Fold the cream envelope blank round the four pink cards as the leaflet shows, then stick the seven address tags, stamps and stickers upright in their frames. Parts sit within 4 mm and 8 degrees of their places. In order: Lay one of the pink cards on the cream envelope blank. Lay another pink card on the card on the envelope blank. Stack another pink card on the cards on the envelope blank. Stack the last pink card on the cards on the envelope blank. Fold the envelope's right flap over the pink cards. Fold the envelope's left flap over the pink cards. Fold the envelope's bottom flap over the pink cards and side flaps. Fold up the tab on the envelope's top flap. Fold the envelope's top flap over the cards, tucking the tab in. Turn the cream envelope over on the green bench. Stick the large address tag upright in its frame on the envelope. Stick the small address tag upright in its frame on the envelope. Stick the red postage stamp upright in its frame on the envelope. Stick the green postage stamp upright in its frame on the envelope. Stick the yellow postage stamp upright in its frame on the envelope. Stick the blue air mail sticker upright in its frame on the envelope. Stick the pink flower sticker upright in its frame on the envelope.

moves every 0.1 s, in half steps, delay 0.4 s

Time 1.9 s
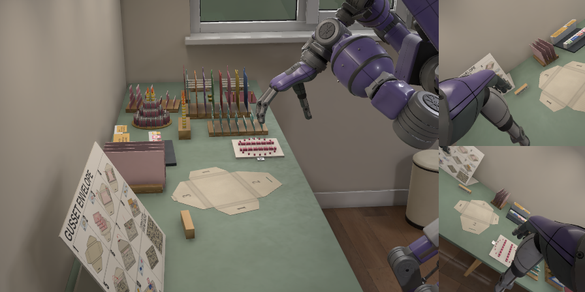C522 R580605676500600500400500491096t515488623i521606624m504606625r487607622e646587734 L538612569500600500600500509096t515512623i521394624m504394625r487393622e602597516

hold
R500498500t500506501i500494501m500494500r500494500
R500496500t500511501i500489501m500488500r500488500
R500494500t500511501i500488501m500488500r500488500
Rt500512500i500488500m500488500r500488500
Rt500512500i500489500m500488500r500488500
Rt500512500i500489500m500488500r500488500
Rt500512500i500489500m500488500r500488500
Rt500511500i500489500m500488500r500488500
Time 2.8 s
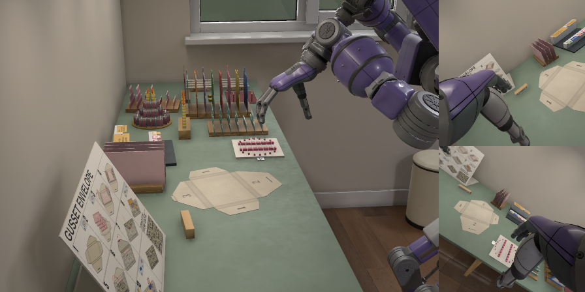C522 R580604676500600500400500491083t515498624i521595626m504596625r488596622e646587733 L538612569500600500600500509096t515512623i521394624m504394625r487393622e602597516

Rt500510500i500488500m500488500r500488500 L503498500
Rt500509500i500487500m500488500r500488500 L509492502
Rt500509500i500487500m500488500r500488500 L519480502
Rt500510500i500494500m500495500r500495500 L533466503
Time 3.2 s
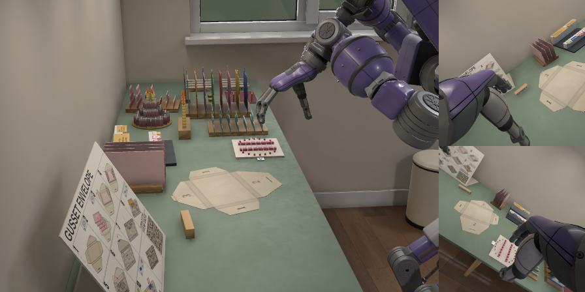C522 R580604676500600500400500491055t515512624i521581626m504582625r488582622e646587733 L538612569500600500600500509096t515512623i521394624m504394625r487393622e602597516

Rt500509500i500495500m500494500r500495500 L546452503e512470491
Rt501507498i500494498m500497499 L555444505e521452486
Rt500500499i500498500m500499500r500498500 L552448505e527442485
Rt500503499i500498499m500499499r500499500 L538466504e519460492
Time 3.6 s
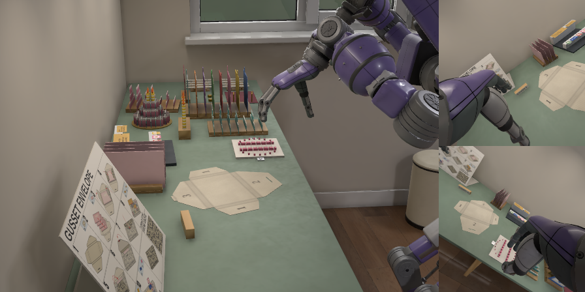C522 R580604676500600500400500491028t515523624i521566626m504566626r488566622e646587733 L540610569500600500600500509096t515512623i521394624m504394625r487393622e602596516

Rt501515495i500492497m500495498 L520478503e512472497
Rt500498501i500501500m500499500 L507492501e506486499
Rt500497501i500502501m500501501 L501496498e503494500
Rt500505499i500498500m500499500 Le500500500
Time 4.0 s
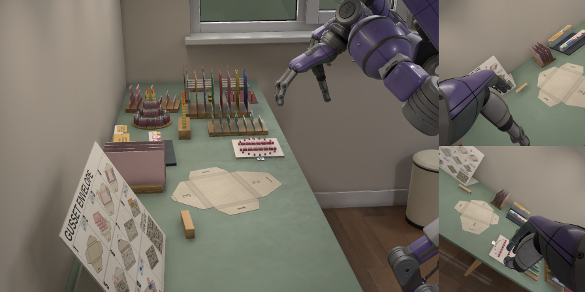C522 R580604676500600500400500491013t516532623i521559625m504561625r488562622e646587733 L550600570500600500600500509096t515512623i521394624m504394625r487393622e606587513

Rt500498501i500501501m500500501
R500500500i500503500m500501500 B501500500
Rt499494502i500505501 B507500500
Rm500501500 B516501501
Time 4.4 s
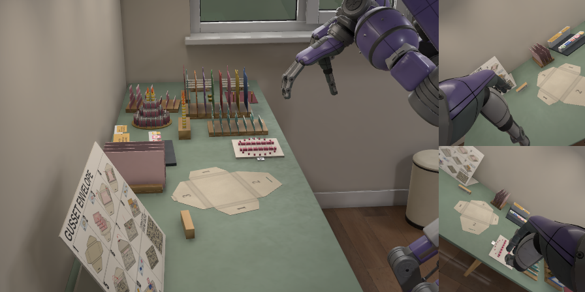C522 R580604676500600500400500491010t516534623i521558625m504560625r488561622e646587733 L553597571500600500600500509096t515512623i521394624m504394625r488393622e608583513

B526502502
B535503502
B544503502
B550503503
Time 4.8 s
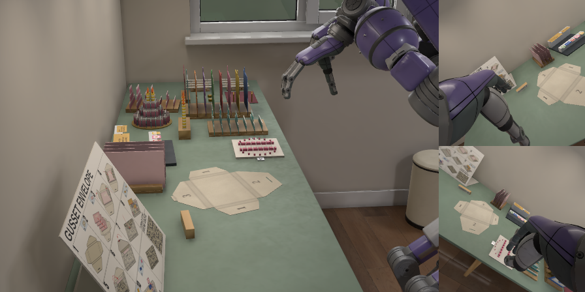C522 R580604676500600500400500491012t515533624i521560625m504561625r488561622e645587733 L552597570500600500600500509096t515512623i521394624m504394625r487393622e607584513

B557504503
B563504503
B566505503
B570505504
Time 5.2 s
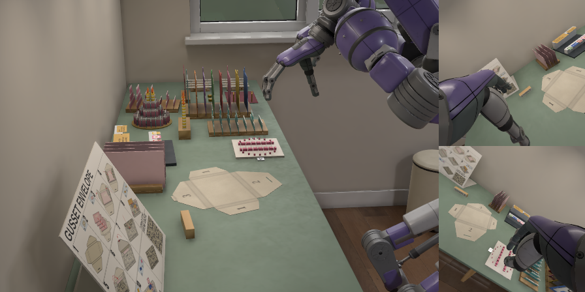C522 R566604673500600500400500490013t515533624i521561625m504561625r488561622e631587731 L539597567500600500600500509096t515512623i521394624m504394625r487393622e594584510

B572505504
B572505504
B570505504
B568505504
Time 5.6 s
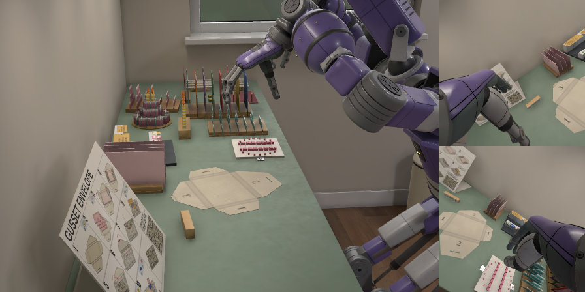C522 R540604668500600500401500489013t515533624i521561625m504561625r488561622e605587726 L514597562500600500599500510096t515512623i521394624m504394625r487393622e570584505

B564504504
B558504503
B552504503
B545503502
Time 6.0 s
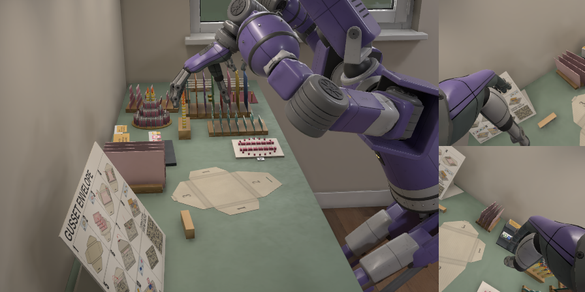C522 R509604661500600500401500488013t515533624i521561625m504561625r488561622e573587720 L484597555500600500599500512096t515512623i521394624m504394625r487393622e541584499

B536502502
B528502502
B519502501
B509501500
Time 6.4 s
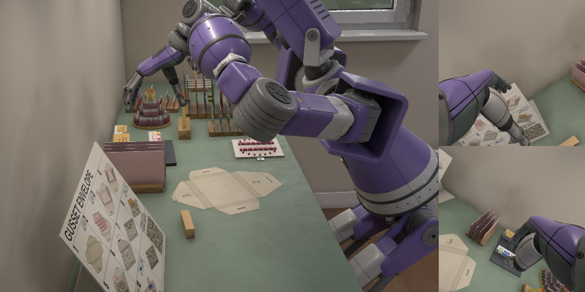C522 R483604656500600500401500487013t515533624i521561625m504561625r488561622e547587715 L460597549500600500599500513096t515512623i521394624m504394625r488393622e517584494

hold
hold
hold
hold
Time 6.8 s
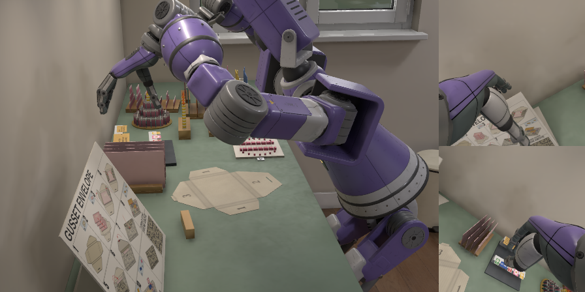C522 R470604653500600500401500487013t515533624i521561625m504561625r488561622e534587713 L447597546500600500599500513096t515512623i521394624m504394625r487393622e505584491

hold
hold
hold
hold
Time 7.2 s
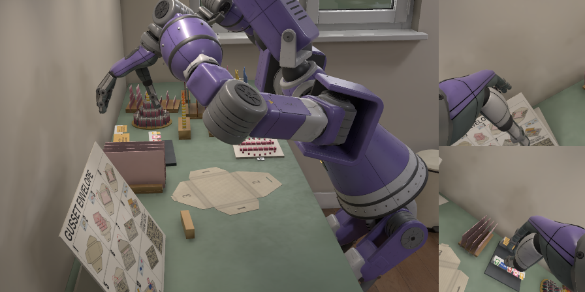C522 R471604653500600500401500487013t515533624i521561625m504561625r488561622e534587713 L448597546500600500599500513096t515512623i521394624m504394625r487393622e505584491

hold
R498504503498498499500
R496506505497496498500
R495510509494494495500e502518504
R493512509492492494500e500518503
R491514508492490494500e496526505
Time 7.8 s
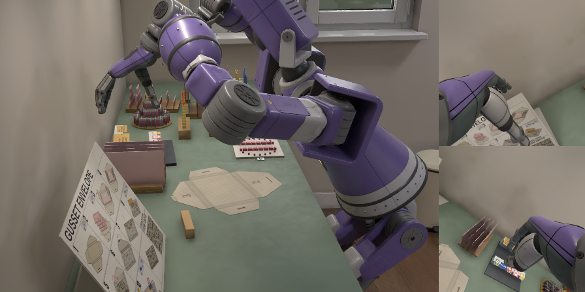C522 R470604653500600500401500487013t515533624i521561625m504561625r488561622e534587713 L447597546500600500599500513096t515512623i521394624m504394625r488393622e505584491

R489520507489486494500e496532505
R487524507488482493500e495534503
R485524503487480495500e490536503
R481530498485478493500
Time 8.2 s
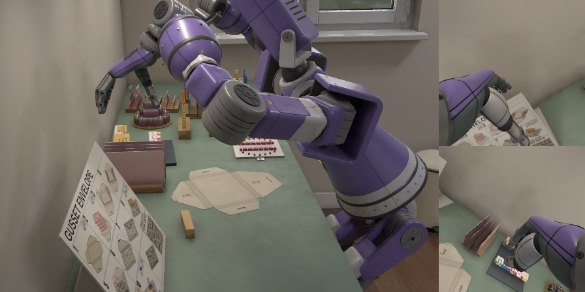C522 R469606654504600495402503482013t515533624i521561625m504561625r488561622e534590713 L447597546500600500599500513096t515512623i521394624m504394625r488393622e505584491

R479530491484474495500e478546498
R475534486484470495500e471544495 Le500502500
R472534478484466498500e465542493
R470536467484464501500e459540488
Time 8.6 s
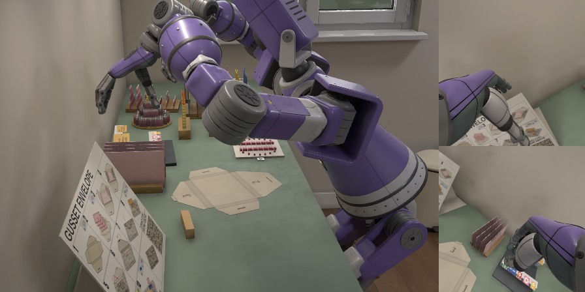C522 R467611655510599487405505468013t515533624i521561625m504561625r488561622e533597714 L447597546500600500599500513096t515512623i521394624m504394625r488393622e505584491

R468538460486462502500e454536484
R469534453486460502500e448530479
R467532444486458505500e441522474
R468532440489458507500e443514473
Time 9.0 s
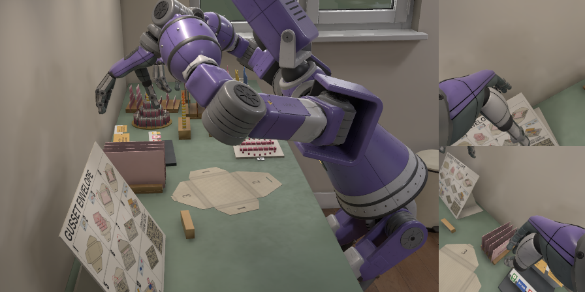C522 R461618651516596478415503447013t515533624i521561625m504561625r488561622e527607713 L447597546500600500599500513096t515512623i521394624m504394625r487393622e505584491

R468530437494460508500e442508470
R469528433497458510500e436496465
R472526435499460512500e443488466
R472524438500462513500e444480464
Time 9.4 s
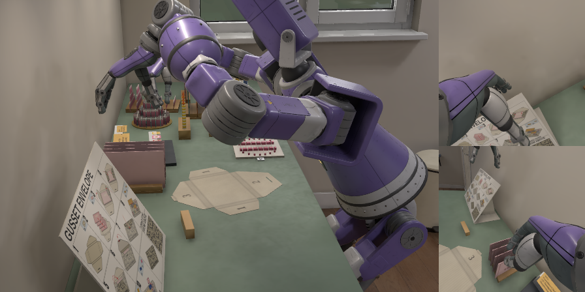C522 R455625640522594475434495425013t515533624i521561625m504561625r488561622e516614709 L447597546500600500599500513096t515512623i521394624m504394625r487393622e505584491

R475522445503466515500e450476463
R475522448506468515500e453470463
R477520454509470515500e460462466
R478518463509472515500e465462467
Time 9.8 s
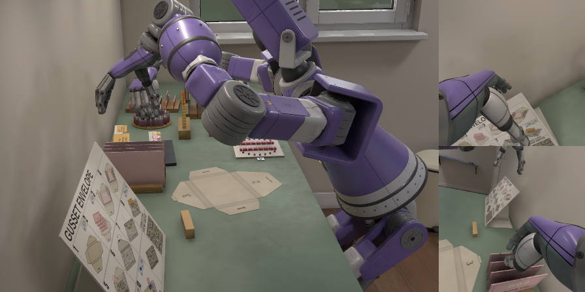C522 R449630626522595479460489409013t515533624i521561625m504561625r488561622e503613702 L447597546500600500599500513096t515512623i521394624m504394625r487393622e505584491

R477514472509476515500e471462469
R478512480510480513500e473460469
R480510484512482514500e481466475
R480506490510484513500e483468476
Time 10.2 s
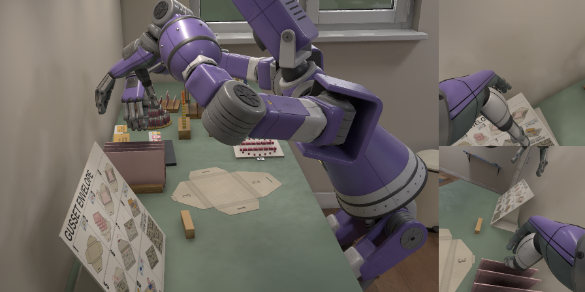C522 R444635616515598489484491402013t515533624i521561625m504561625r488561622e493607694 L447597546500600500599500513096t515512623i521394624m504394625r487393622e505584491

R482506494510488510500e488470480 Le499500502
R485502496508490509500e494472485
R490502500507494508500e494478488
R492500501503496505500
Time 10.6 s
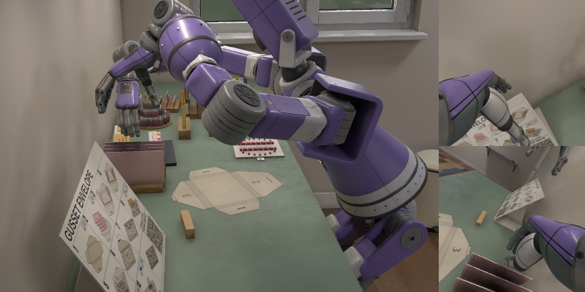C522 R439637612506600497499498400013t515533624i521561625m504561625r488561622e487599687 L447597546500600500599500513096t515512623i521394624m504394625r487393622e505584491

hold
hold
hold
R500514500502500501500
